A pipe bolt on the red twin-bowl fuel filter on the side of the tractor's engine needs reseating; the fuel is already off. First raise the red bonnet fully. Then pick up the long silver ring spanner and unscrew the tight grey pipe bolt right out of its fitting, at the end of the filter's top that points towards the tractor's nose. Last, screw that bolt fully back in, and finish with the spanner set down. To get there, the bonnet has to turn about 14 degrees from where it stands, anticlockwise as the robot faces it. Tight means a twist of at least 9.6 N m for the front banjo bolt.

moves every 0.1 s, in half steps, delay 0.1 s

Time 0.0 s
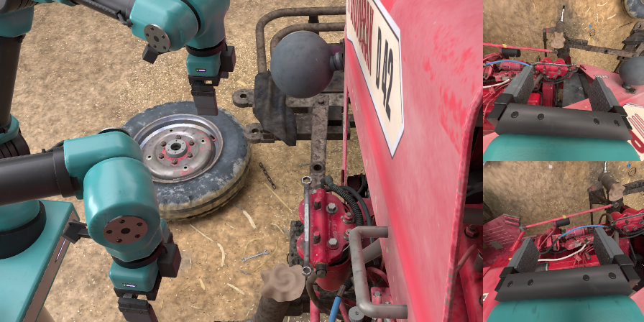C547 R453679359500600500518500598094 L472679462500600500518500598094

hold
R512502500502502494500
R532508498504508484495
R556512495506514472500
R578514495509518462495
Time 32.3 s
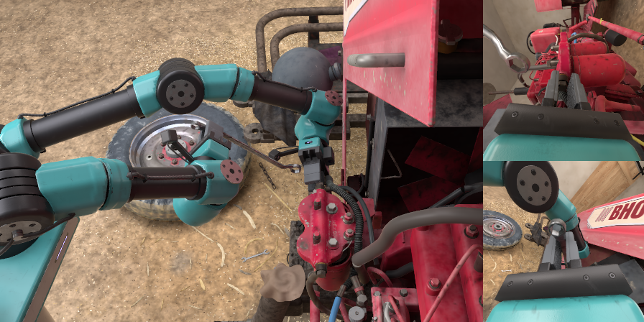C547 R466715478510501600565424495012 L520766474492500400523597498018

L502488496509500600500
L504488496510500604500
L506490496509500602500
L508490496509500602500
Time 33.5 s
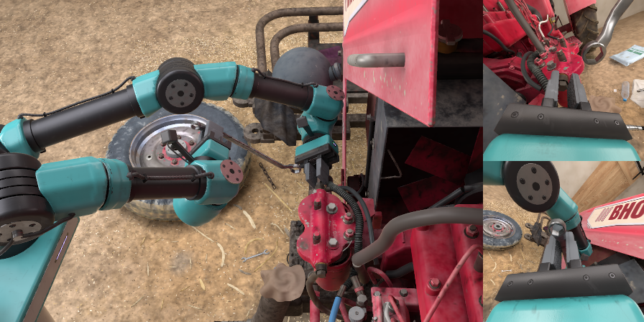C547 R466715478510501600565424495012 L522762474492500400416554507018

L494510498491500402500
L494510502491500398500
L496512502491500398500
L498512500490500396500
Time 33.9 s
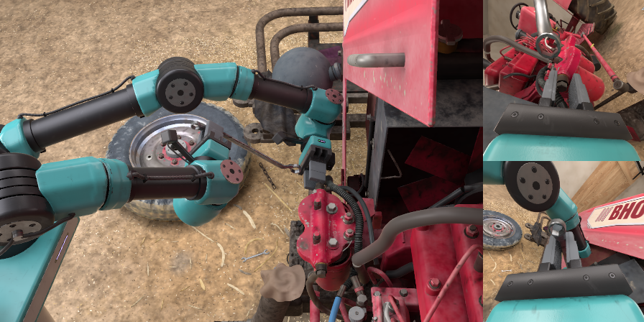C547 R466715478509501600565424495012 L521764474492500400475597502023

L500512500493500414477
L500500496500500488500
L500494496505500564500
L500490496507502598500
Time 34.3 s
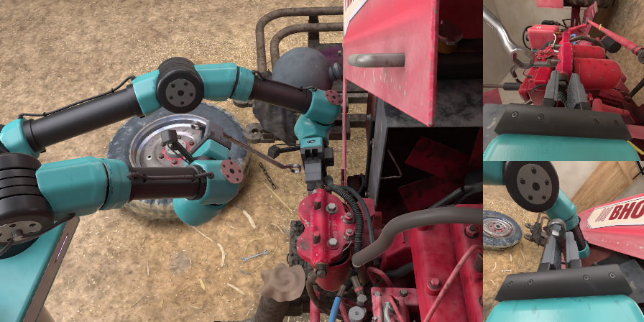C547 R466715478510501600565424495012 L520765474492500400506600500018

L502488496510502604500
L506488496510500606500
L508490496510500604500
L506494496507500578510
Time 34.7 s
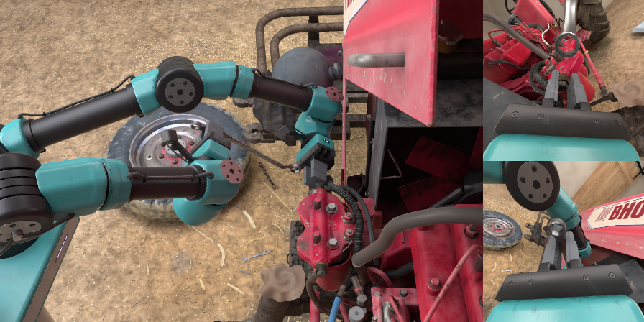C547 R466715478510501600565424495012 L521763474492500400436577505017

L500500496500500506505
L494506496493500436500
L494508500491500406500
L496510502491500398500
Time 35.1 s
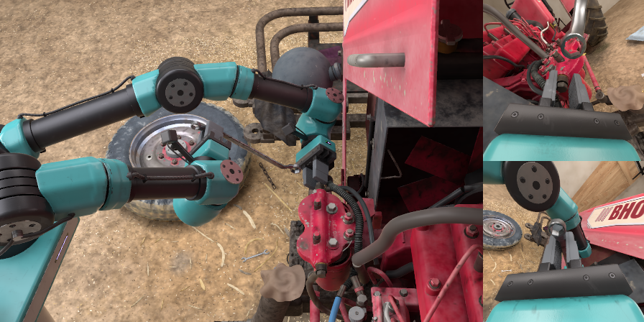C547 R466715478510501600565424495012 L521764474492500400443582505022

L496512500490500396500
L498512500490500396500
L504508500493500426477
L500500498500502506500
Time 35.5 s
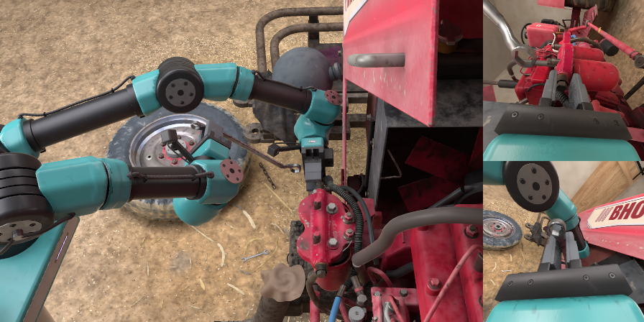C547 R466715478509501600565424495012 L520766474492500400514599499022

R500500500 L500490496507500572500
L502488496509500600500
L504488496510500604500
L506490496510500604500
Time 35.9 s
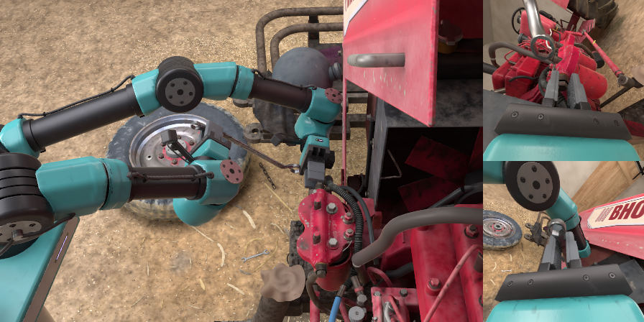C547 R466715478510501600565424495012 L521764474492500400466594503017

L508490496510500604500
L506494496505500566510
L500500496498500488505
L494506498493500426500
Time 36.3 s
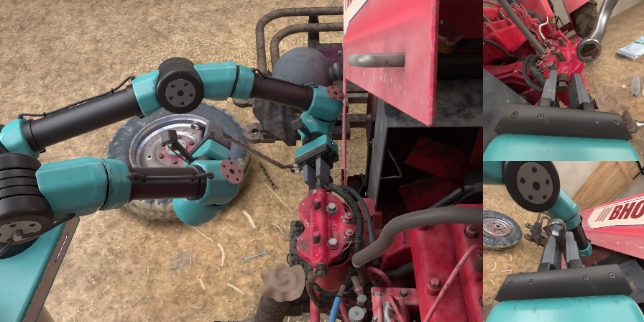C547 R466715478510501600565424494012 L522763474491500400422562507025

L492510502491500404500
L494512502491500398500
L498512500491500398500
L500512500490500394500
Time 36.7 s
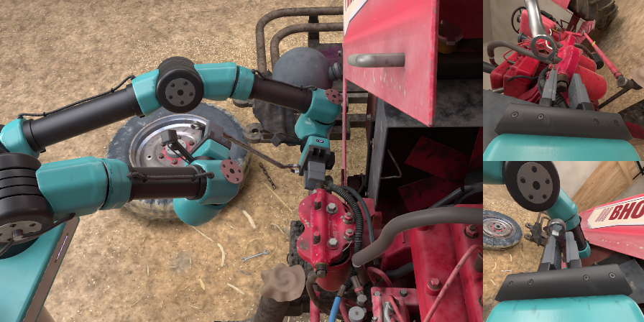C547 R466715478509501600565424495012 L520765474492500400482598501022

L502506498495500440477
L500496498502502524500
L500490498507502582500
L502488498507500602500
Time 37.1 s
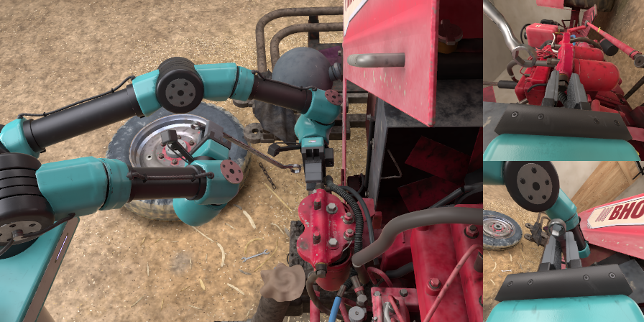C547 R466715478510501600565424495012 L520765474492501400499600501017

L504488496508500604500
L506490496509500602500
L508490496509500602510
L504496496505500552506
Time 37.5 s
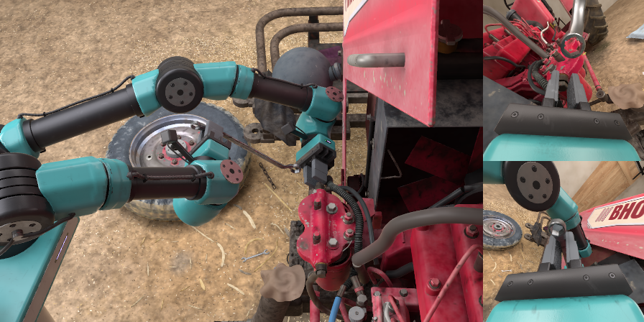C547 R466715478510501600565424495012 L521763474492501400430572506019

L498502498496500472500
L494508502491500418500
L494510502491500402500
L494510502491500398500
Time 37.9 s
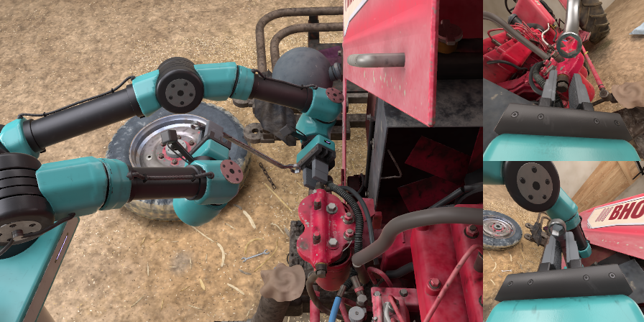C547 R466715478509501600565424495012 L521764474492500400450587504023

L498512500490500396500
L500512500490500396477
L502504496497500456500
L500494496505500538500
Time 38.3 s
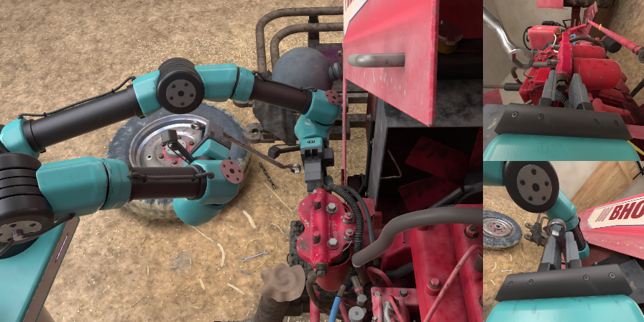C547 R466715478509501600565424495012 L520766474492500400519598498019

L500490498507500590500
L502488498508500604500
L504488496510500604500
L506490496509500602500
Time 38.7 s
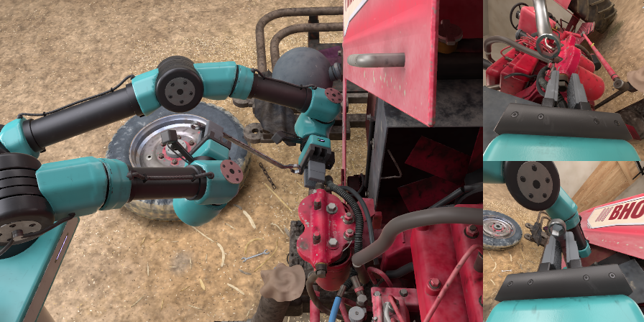C547 R466715478510501600565424495012 L521764474492500400458591504017

L508492496507500598510
L504498496503500536505
L496504498495500458500
L492506502491500412500
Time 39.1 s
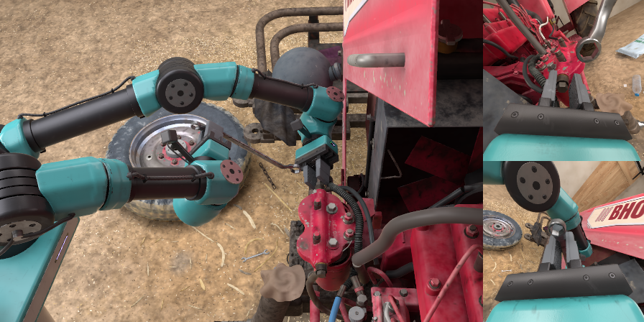C547 R466715478510501600565424494012 L522763474492500400425566506022

L494510502491500400500
L496510500491500398500
L498512500490500396500
L500512500493500404477
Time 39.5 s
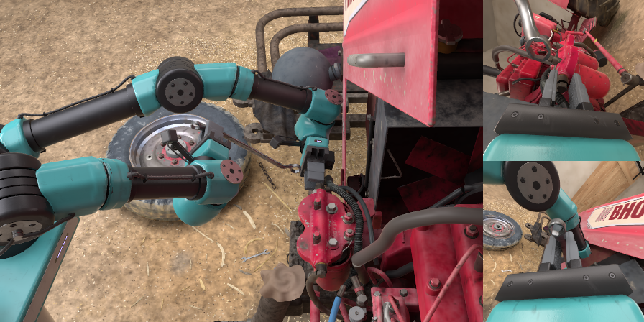C547 R466715478509501600565424495012 L520765474492500400490599501022

L502504496498502472500
L500494498505502552500
L500490498507500594500
L502488496510500606500
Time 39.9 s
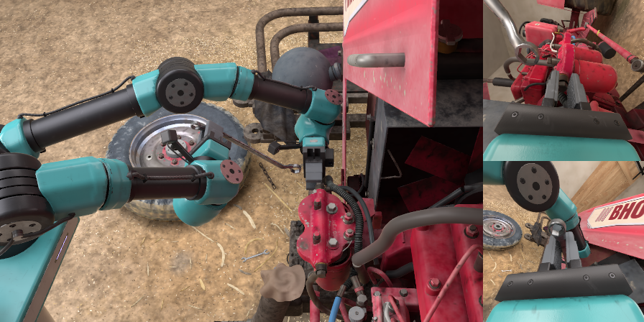C547 R466715478510501600565424495012 L520765474492500400492600501017

L504488496510500606500
L508490496508500604500
L508492496507500590510
L502498496500500520505
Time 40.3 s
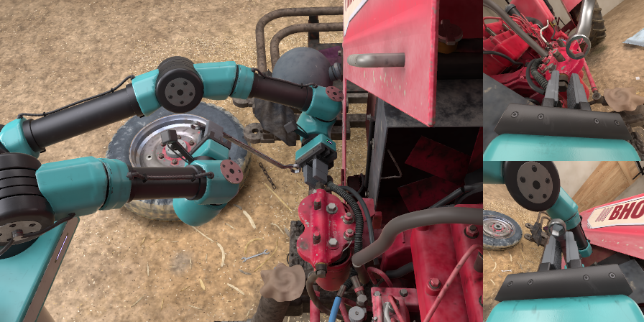C547 R466715478510501600565424495012 L521763474492500400426567506017

L496504496493500444500
L494510502491500408500
L494510502491500400500
L496512500491500398500
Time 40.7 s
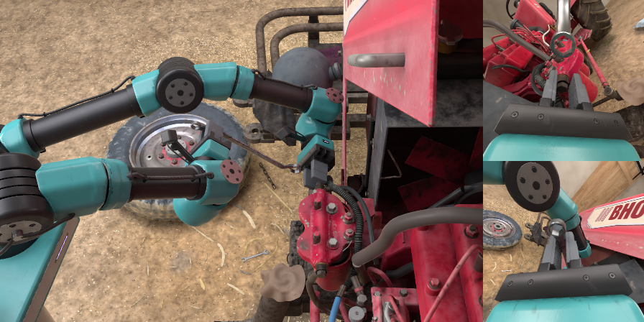C547 R466715478510501600565424495012 L521764474492500400457590503022

L498512500492500396500
L500510500493500414477
L500500496498502490500
L500494498505500564500
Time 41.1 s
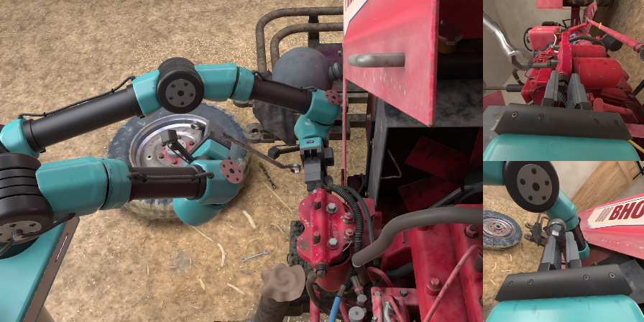C547 R466715478509501600565424495012 L520766474492500400519598499017

L502490498509500598500
L502488496510500604500
L504490496507500602500
L506490496508500604500
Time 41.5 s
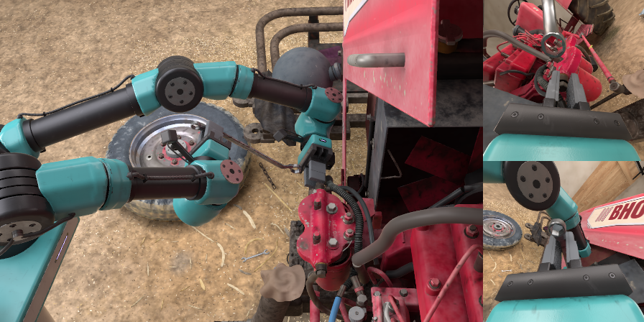C547 R466715478510501600565424495012 L521764474492501400452587504015

L508492496507500592500
L504496496505500552500
L502498496500500518500
hold
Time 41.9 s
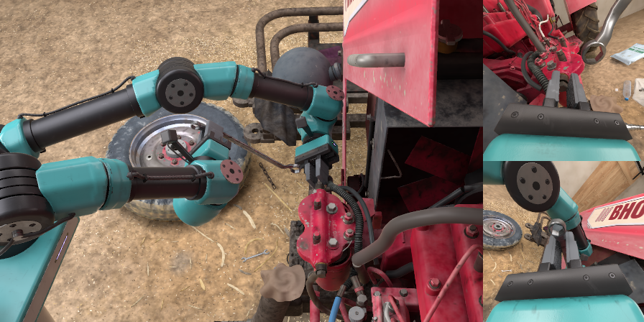C547 R466715478510501600565424495012 L522762474492500400415552507015

hold
L496502496495500460510
L492506496493500418507
L492508496491500402500
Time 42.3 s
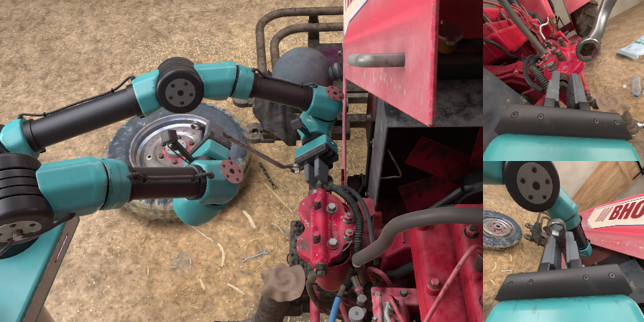C547 R466715478510501600565424495012 L522763474492500400427568506015

L494510496491502400500
L496512496490502396500
L498512498490500396500
L502510500493498414477
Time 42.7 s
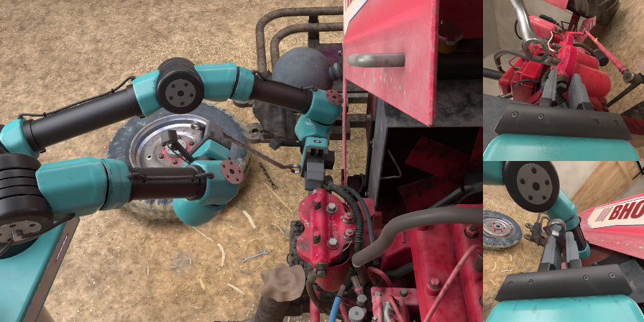C547 R466715478510501600565424495012 L520765474492500400493600501022

L500502496500502488500
L500492496505502564500
L500490496507502598500
L502488496509500602500
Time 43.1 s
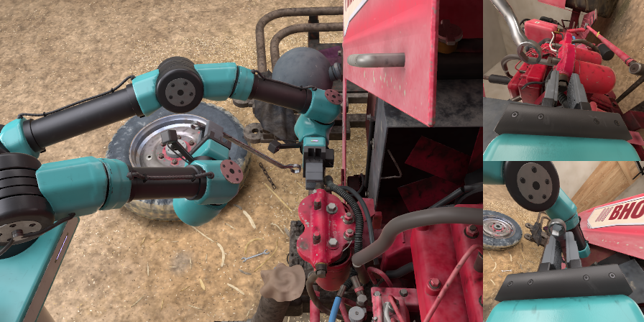C547 R466715478510501600565424495012 L520765474492500400488599501018

L506488496510500606500
L508490496508500604500
L506494496507500578510
L500500496500500504505
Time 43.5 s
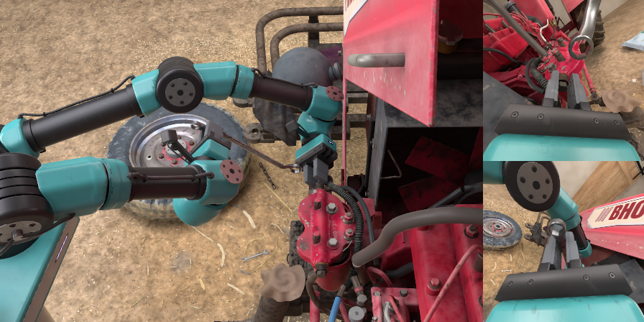C547 R466715478510501600565424495012 L522763474492500400424565506018

L496504498493500436500
L494508502491500406500
L494510502491500398500
L496512500490500396500
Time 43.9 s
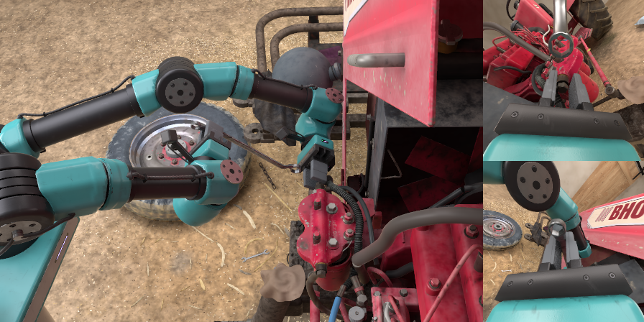C547 R466715478510501600565424495012 L521764474492500400460592503023

L500512500490500396500
L502508500493500426477
L500500498500502506500
L500492498507500574500
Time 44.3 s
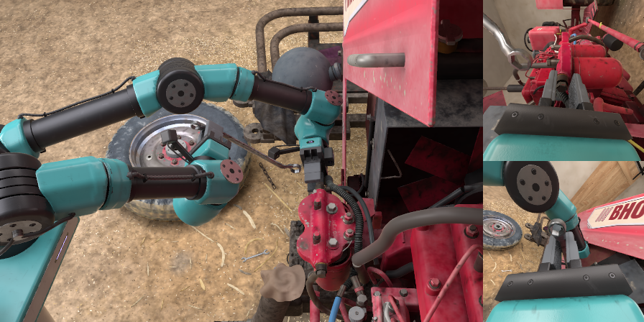C547 R466715478510501600565424495012 L520766474492500400517598499023

L500488496509500600500
L502488498507500602500
L506488500509500600500
L508490500509500600500
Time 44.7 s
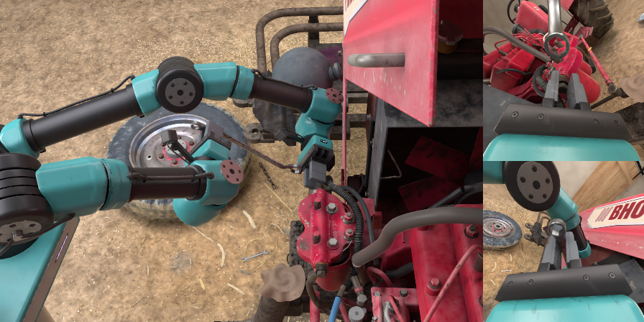C547 R466715478510501600565424494012 L521764474491500400447585504017

L506494502505500564507
L500500502498500486500
L494506502493500424500
L492510500491500402500
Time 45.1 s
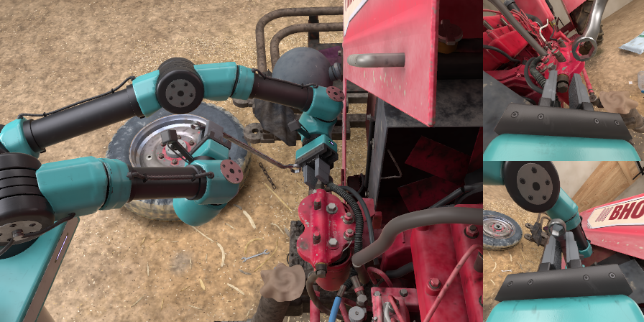C547 R466715478509501600565424495012 L521763474491500400432573506023

L494512500491500400500
L498512500491500398500
L500512500490500394500
L502506498495500440477
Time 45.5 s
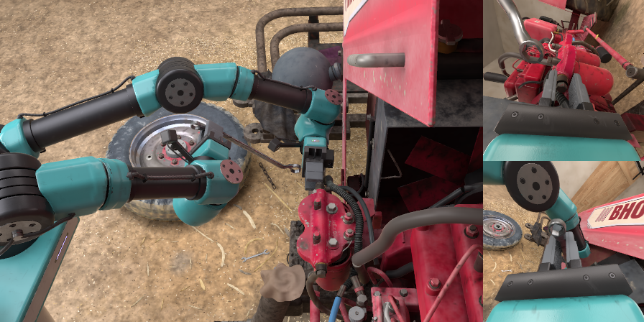C547 R466715478509501600565424495012 L520765474492500400501600500023

L500498498502500522500
L500490498507500582500
L502488498507500602500
L504488498508500604500
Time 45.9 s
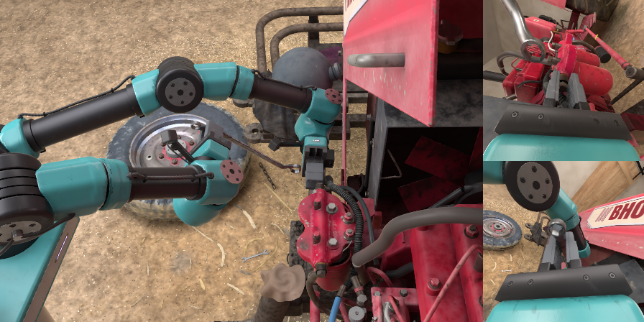C547 R466715478510501600565424495012 L520765474492501400480598502015

L506490498510500604500
L508490496510500604510
L504496496505500550507
L498502498496500470500
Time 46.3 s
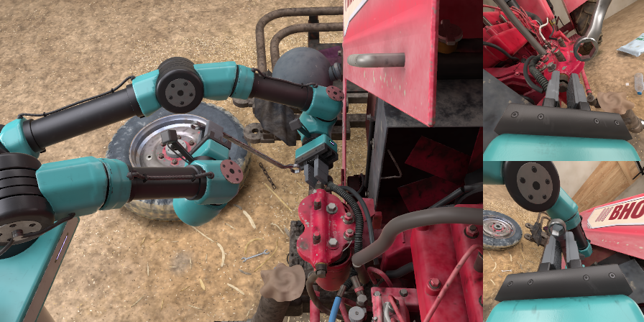C547 R466715478510501600565424495012 L522763474491500400420560507021

L494508502491500418500
L494510502491500402500
L494510500491500398500
L498512500490500396500
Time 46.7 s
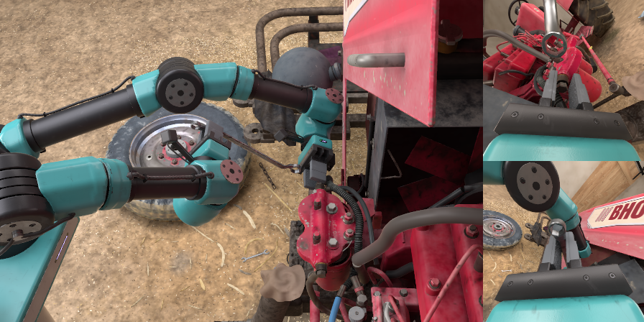C547 R466715478510501600565424495012 L521764474491500400467594503022

L500512500490500396477
L502504498497500456500
L500494498505500540500
L500490498507500590500
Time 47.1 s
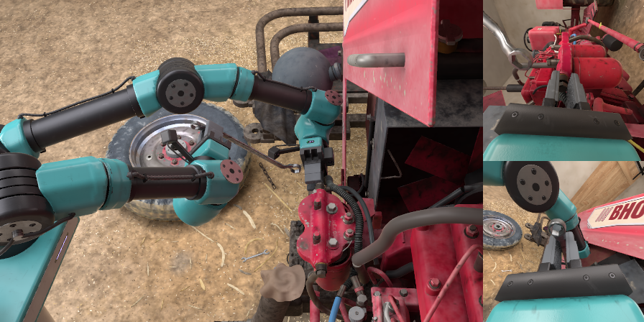C547 R466715478510501600565424495012 L520766474492500400512599499016

L502488498507500602500
L504488498510500604500
L506490498510500604500
L508492496507500598510
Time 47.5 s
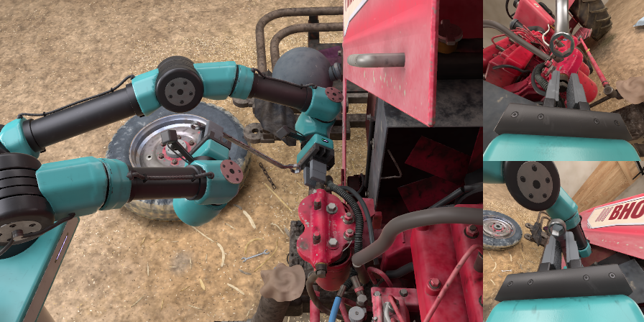C547 R466715478510501600565424495012 L521763474492500400442581505015

L504498496503500536507
L496504498495500458500
L492506502493500412500
L494510502491500400500
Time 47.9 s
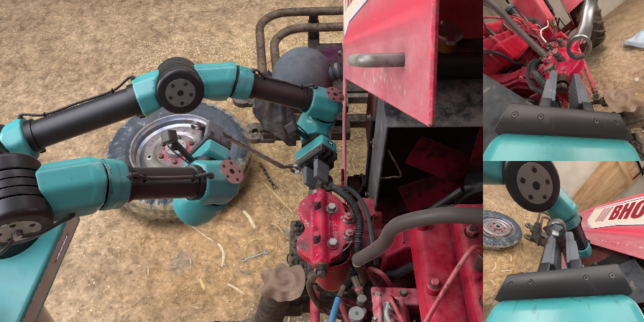C547 R466715478510501600565424495012 L521763474492500400437578505022

L496510500491500398500
L498512500490500396500
L500510500493500404477
L502504498498500472500
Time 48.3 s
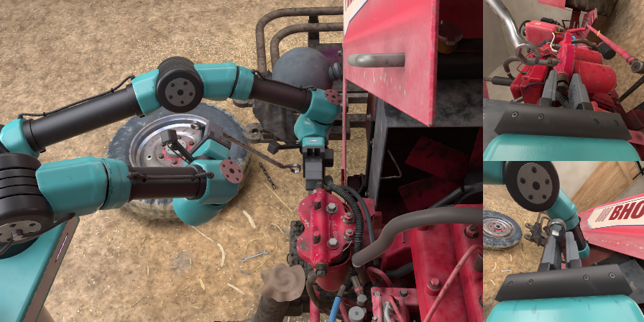C547 R466715478509501600565424495012 L520766474492500400509600499022

L500494498505500552500
L500490498507500594500
L502488498510500604500
L504488498510502604500
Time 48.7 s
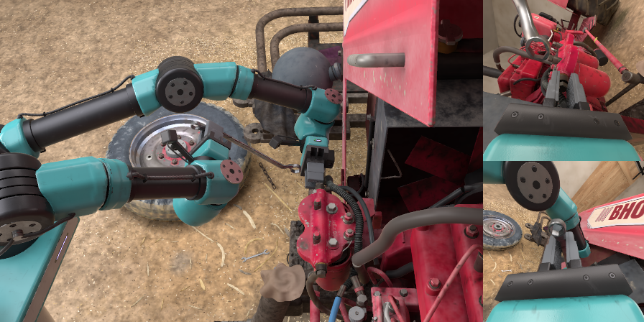C547 R466715478510501600565424495012 L521764474492500400473596502015

L506490498507500602500
L508492498507500588510
L502498498502500520507
L494504500495500444500
